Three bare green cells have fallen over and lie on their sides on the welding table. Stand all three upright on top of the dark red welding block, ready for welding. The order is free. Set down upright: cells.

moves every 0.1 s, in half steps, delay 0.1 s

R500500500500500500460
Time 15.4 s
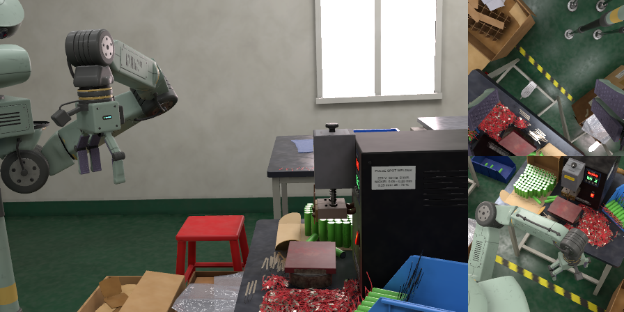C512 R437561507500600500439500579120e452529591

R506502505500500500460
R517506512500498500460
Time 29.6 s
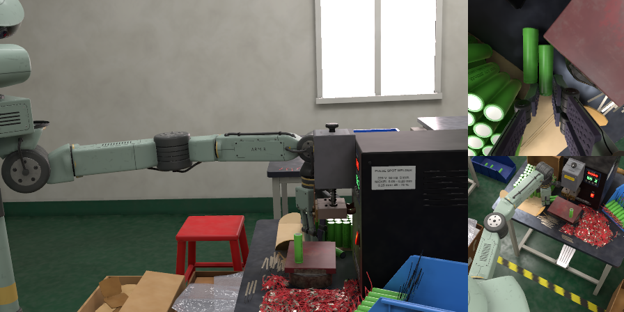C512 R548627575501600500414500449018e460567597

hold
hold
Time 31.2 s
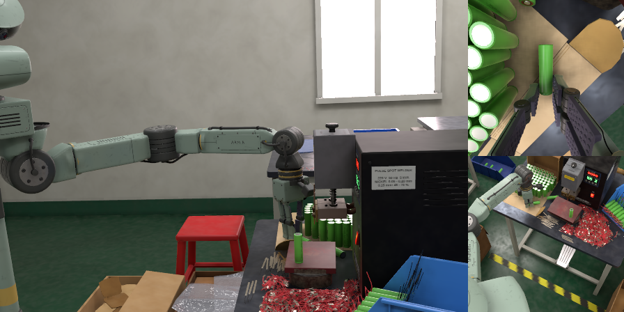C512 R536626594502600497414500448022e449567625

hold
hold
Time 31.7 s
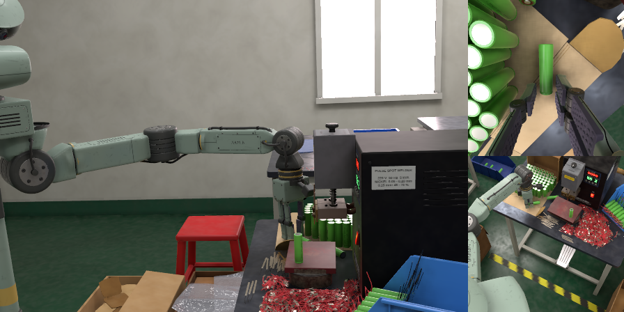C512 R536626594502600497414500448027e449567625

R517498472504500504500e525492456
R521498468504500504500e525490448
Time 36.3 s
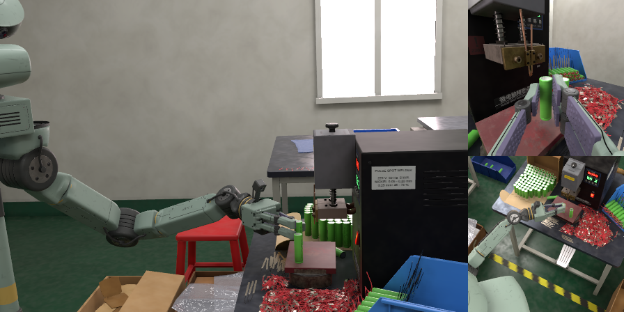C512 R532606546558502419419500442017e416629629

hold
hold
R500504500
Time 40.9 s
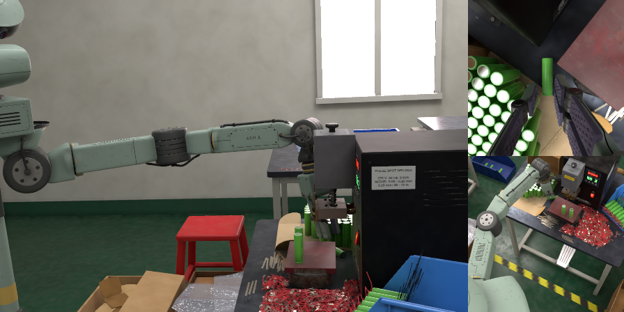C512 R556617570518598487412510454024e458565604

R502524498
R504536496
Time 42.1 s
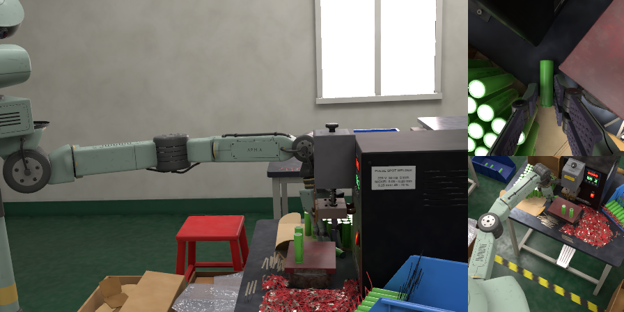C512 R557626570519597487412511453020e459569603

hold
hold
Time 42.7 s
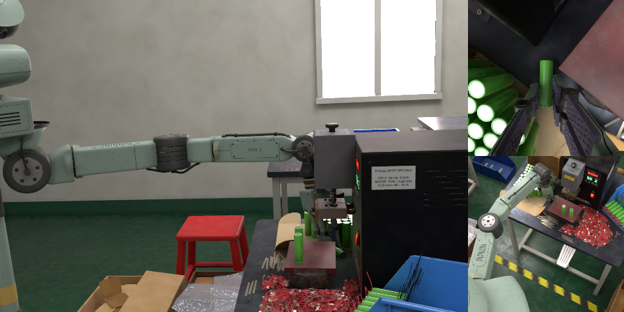C512 R557626570519597487412511453017e459569603

R498464504498498500500
R496454504496498500500
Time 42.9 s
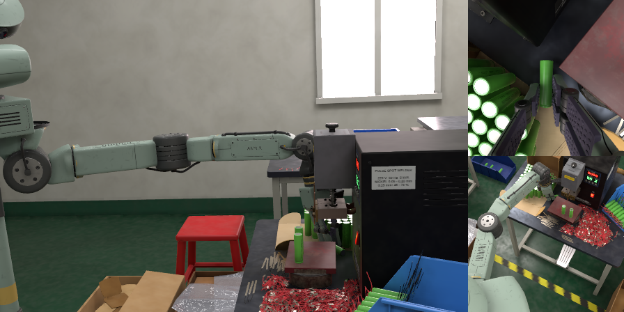C512 R557624570519597487412510453017e458569604

R489442507494498499500e492468523
R479438510
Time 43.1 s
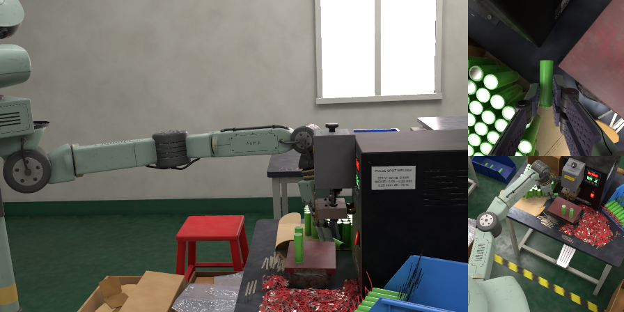C512 R556619570519597486413510452017e458567605

R461452526496504504500
R445474543498506504500
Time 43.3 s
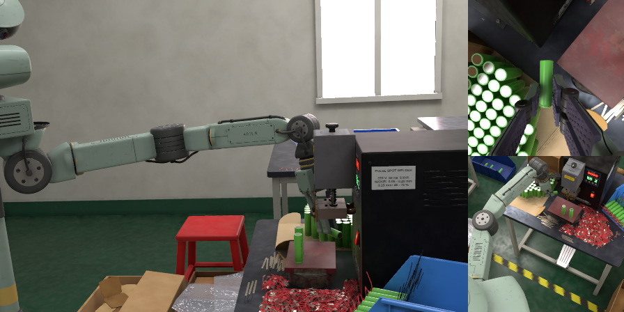C512 R554612571520597484413510451017e457563609

R444508561
R449538567502500500500e455520584
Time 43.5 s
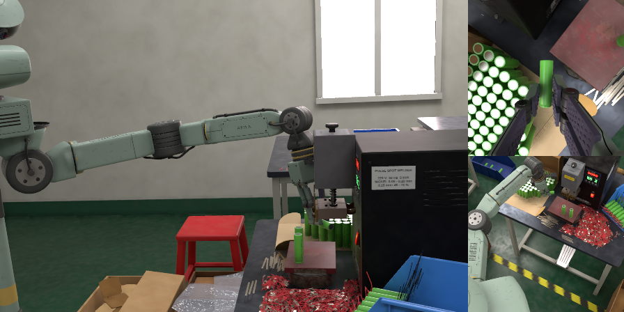C512 R549609575518597483412509453017e453562617

R462556558502500498500e457526570
R473558544e469526547
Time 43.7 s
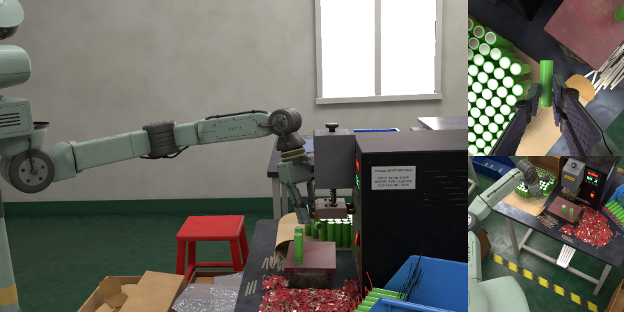C512 R543613583519597484412509453017e448564626

R481550530500500500500
R488538521
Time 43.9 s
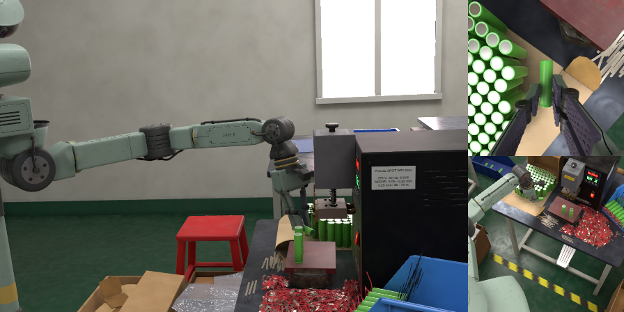C512 R540619587520597484412510454017e445567632

R493524513500498500500
R495516508500498500510
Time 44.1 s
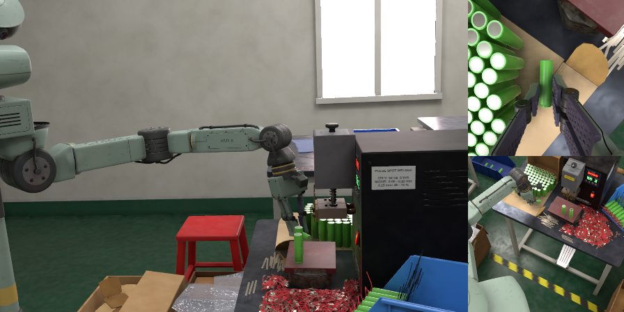C512 R539622589520597484412510453017e443569634

hold
hold
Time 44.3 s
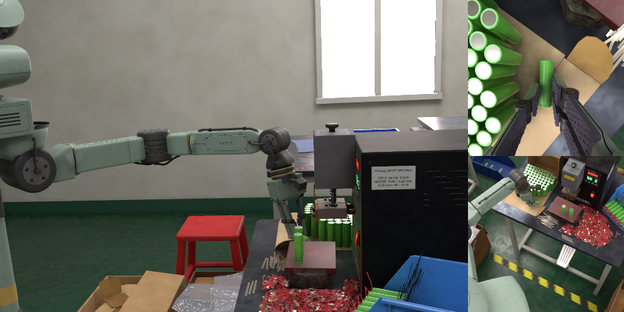C512 R538625591520597484412510453018e442570635

hold
hold
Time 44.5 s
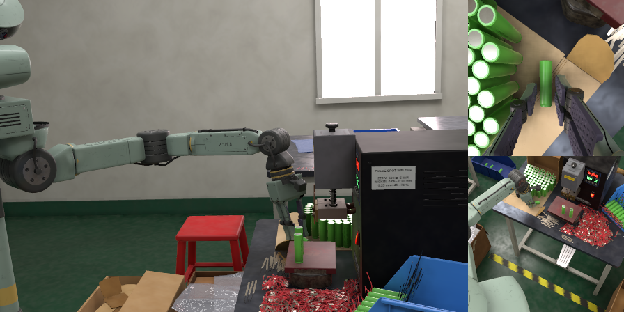C512 R538625591520597484412510453027e442571635

R500500500
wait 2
R502500496504500504500
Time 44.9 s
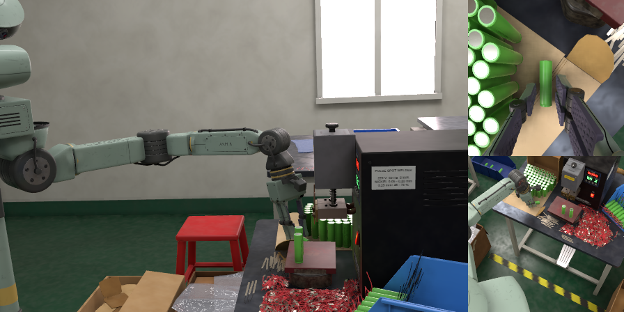C512 R538625591520597484412510453027e442571635

R505500492509500511500
R509500489514500518500
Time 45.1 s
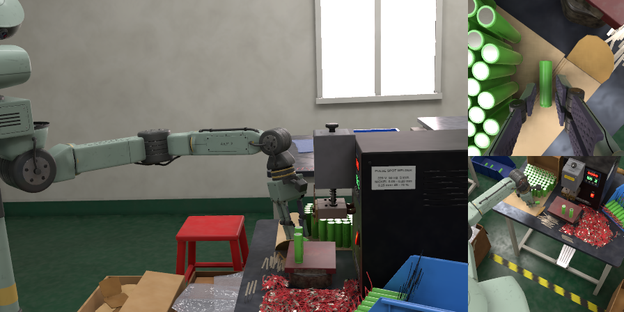C512 R538625590518597486412509453027e443570634

R511502487518498522500
R512504483520498524500
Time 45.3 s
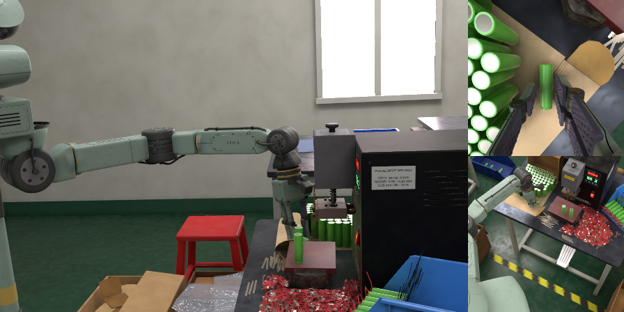C512 R539625589511599491412505453027e447569628

R512502483520498524500
R509502487518500520500
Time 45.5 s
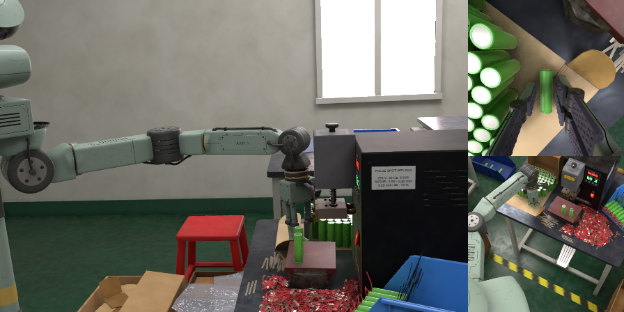C512 R541626587502600498412500453027e452567619

R505502490512500515500
R502502496507500509500
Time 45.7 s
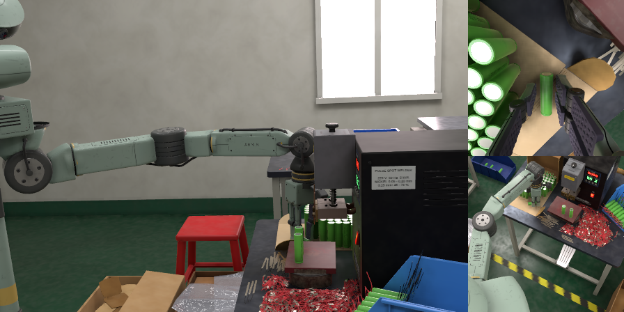C512 R542626586494600504412497453027e457566609

hold
hold
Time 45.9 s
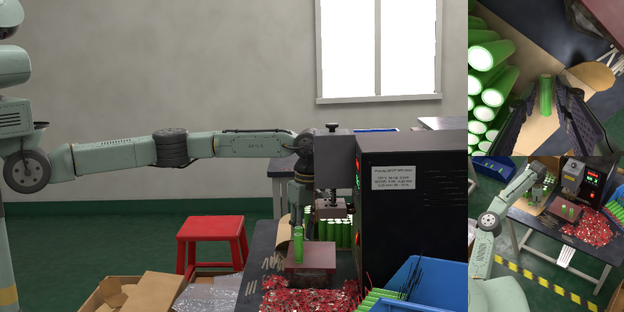C512 R542626586492600505412495452027e458566603

R500500500500500498473
hold
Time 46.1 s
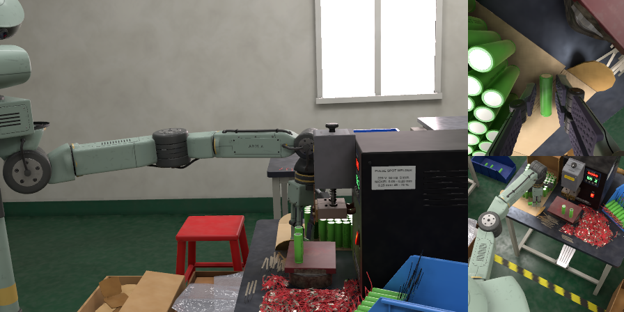C512 R542626586492600506412496453027e459566603

R500500500
hold
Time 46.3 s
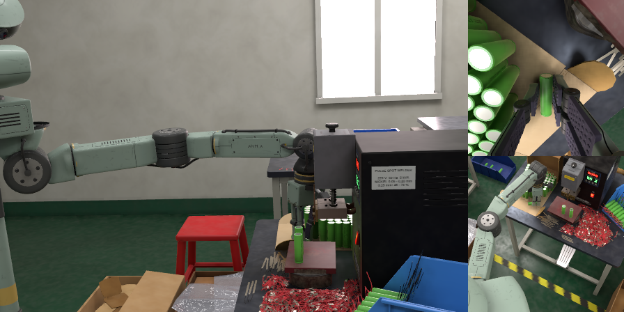C512 R542626586493600506412496452018e458566604

hold
hold
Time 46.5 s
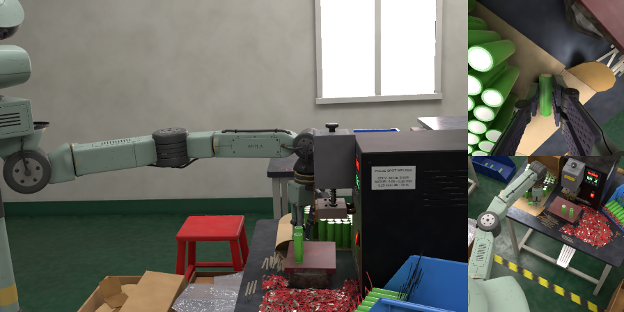C512 R542626586493600506412496452018e458566604

hold
hold
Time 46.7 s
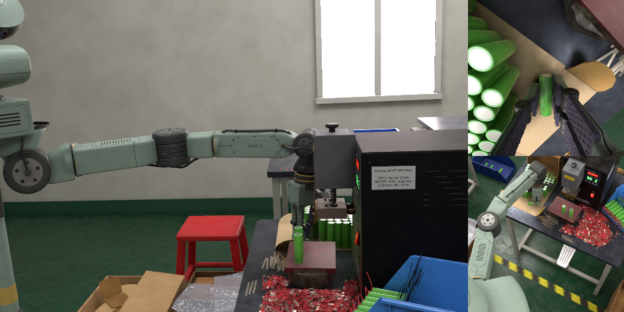C512 R542626586493600506412496452017e458566604

R498490498496500498500
R494480495490498495500
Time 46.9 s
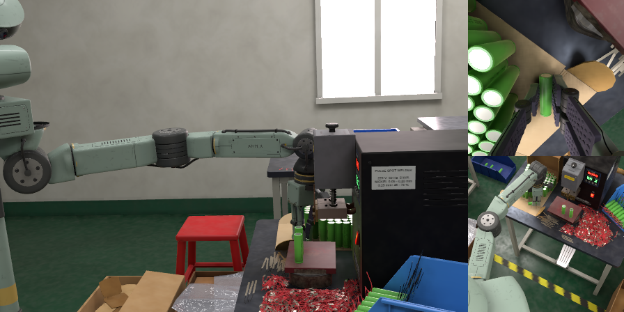C512 R542626586493600505412496453017e458566604

R489464491483498488500e480484562
R485452488476496483500e468482581
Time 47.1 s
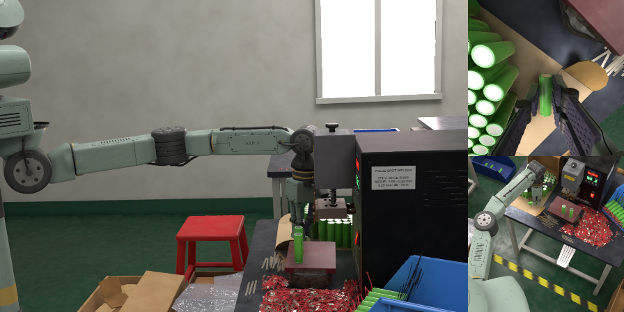C512 R541624585495600503412496452017e457566607

R485446486472496481500e459488584
R488450485468496481500
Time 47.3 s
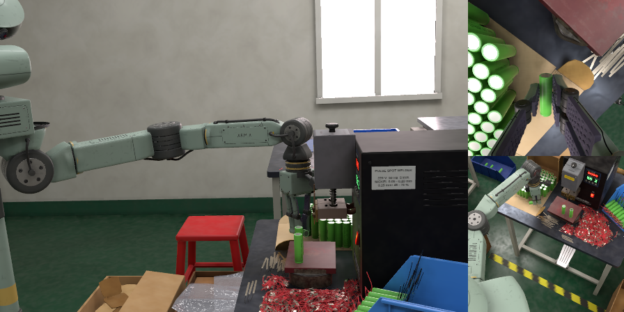C512 R540619584501600495413498451017e454564616

R490452483468496479500
R490460481468494479500
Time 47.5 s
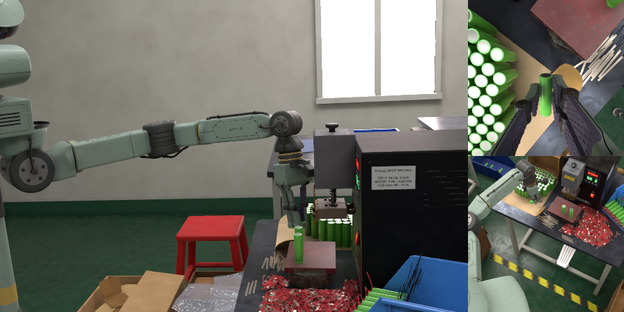C512 R538612582510598481413499450017e449563624

R494466481468494477500
R494472481470494477500
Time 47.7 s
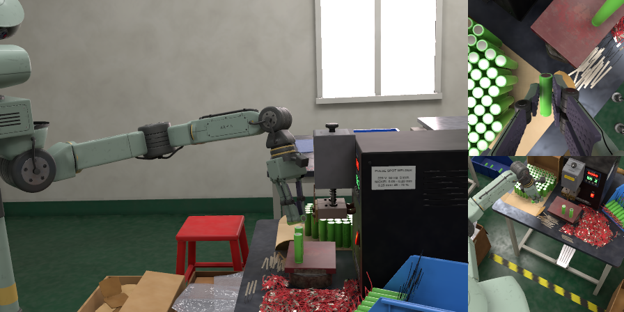C512 R537608580519594471415501448017e445565631

R496478481470494477500e459534548
R496482481470494477500
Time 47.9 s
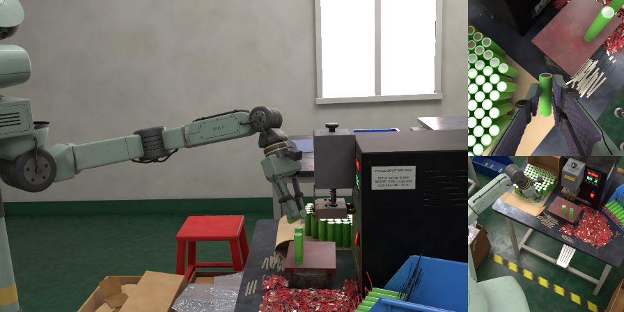C512 R537606578527588462416503446017e440569637

R494484481468492477500
R494488479470492477500
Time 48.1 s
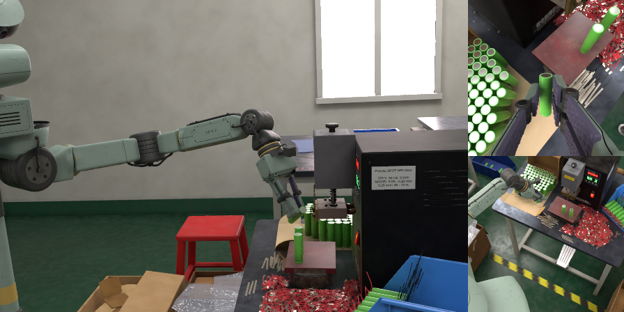C512 R536604576534583455417504444017e436573642

R492490477470492477500
R492494477470492477500
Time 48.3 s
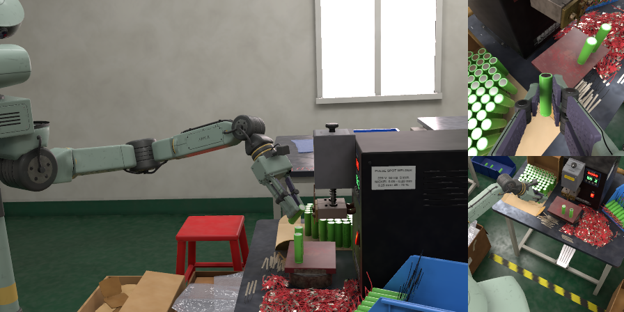C512 R535602573544572446420504440017e432579645

R492496477470492477500
R492498477470492477500e459570510
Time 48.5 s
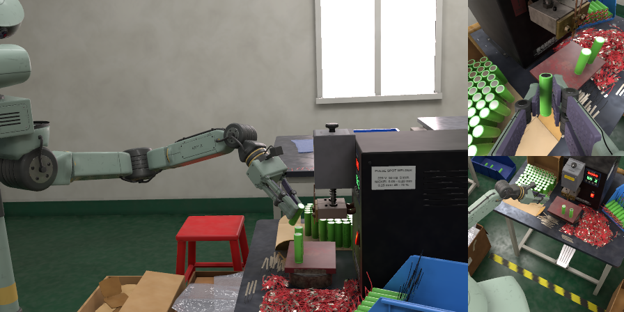C512 R535602571551562441422504437017e427586648

R493498475470492477500e459572504
R493500473470490477500e462574494
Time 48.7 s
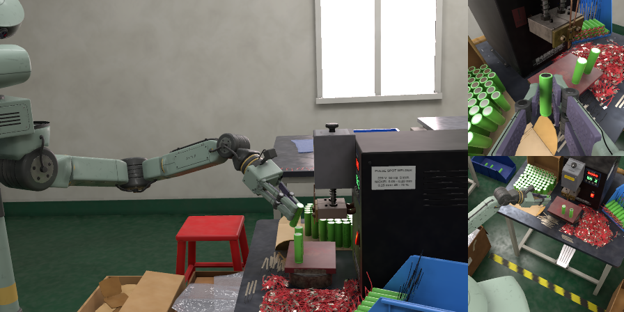C512 R534602568558550436425504434017e423594649

R495506469470488477500
R497508468472488477500
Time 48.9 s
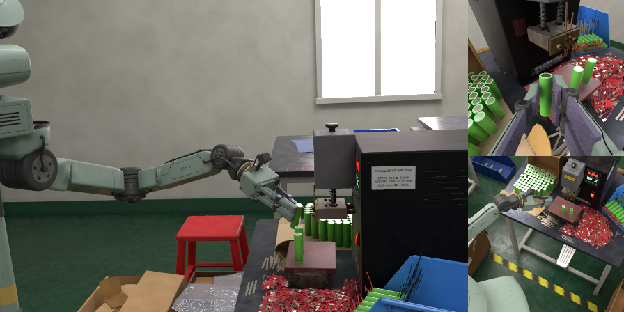C512 R533602565564538434427503431017e419601649

R499516466474486475500e468596461
R499520466476484477500e466614436
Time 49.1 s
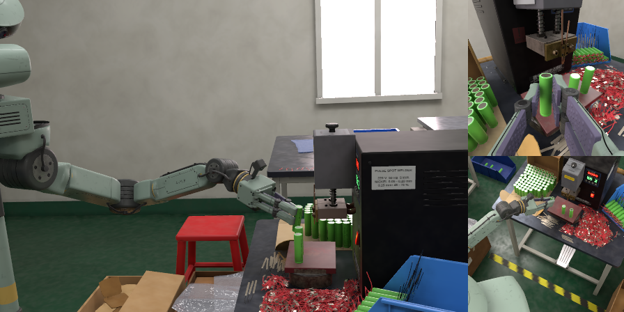C512 R533603562570526434431502428017e415610646

R499520470480486482500e469606428
R500518478487488489500e476578439
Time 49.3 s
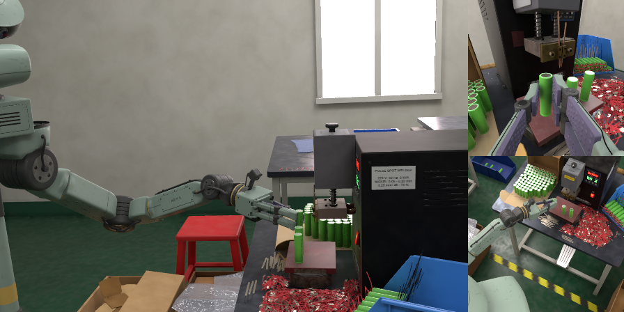C512 R533604559574517435434501425017e412622640

R499512488493494493500e488542465
hold
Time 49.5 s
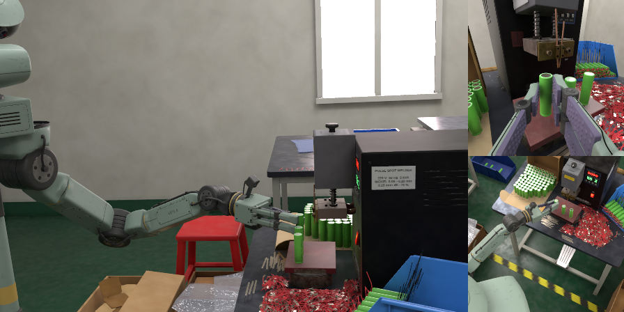C512 R533607556578509438438500421017e409630633

R500500502500500500500
hold
